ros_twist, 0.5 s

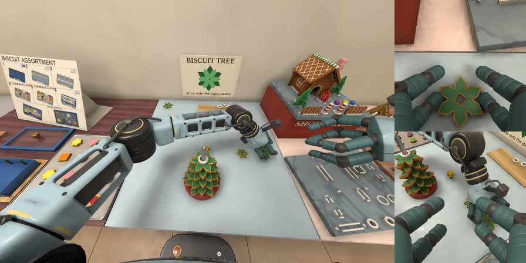R 343 -267 218, 40 69 -60, 87 -50 0, 35, tips 19 -26 131, 19 25 131, -19 26 131, -19 -25 131. L 454 -263 27, 0 -70 -71, -100 0 0, 35, tips 19 25 131, 19 -26 131, -19 -30 132, -19 31 132. Base. Head 3 47. Camera 131 2 459, 68 4 -73, 5 -100 0

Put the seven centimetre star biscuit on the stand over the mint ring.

right_twist: {linear: {x: 0.001, y: 0.000, z: 0.000}, angular: {x: 0.00, y: 0.00, z: 0.00}}
right_gripper: {position: 0.035}
right_thumb: {thumb_x: 0.000, thumb_y: 0.000, thumb_z: 0.000}
right_index: {index_x: 0.000, index_y: 0.000, index_z: 0.000}
right_middle: {middle_x: 0.000, middle_y: 0.000, middle_z: 0.000}
right_ring: {ring_x: 0.000, ring_y: 0.000, ring_z: 0.000}
left_twist: {linear: {x: -0.016, y: 0.029, z: 0.112}, angular: {x: 0.00, y: 0.00, z: -0.07}}
left_gripper: {position: 0.009}
left_thumb: {thumb_x: 0.000, thumb_y: -0.022, thumb_z: -0.006}
left_index: {index_x: 0.000, index_y: 0.036, index_z: -0.011}
left_middle: {middle_x: 0.000, middle_y: 0.028, middle_z: -0.010}
left_ring: {ring_x: 0.000, ring_y: -0.027, ring_z: -0.009}
cmd_vel: {linear: {x: 0.000, y: 0.000}, angular: {z: 0.000}}
head: {pan: 0.00, tilt: 0.00}
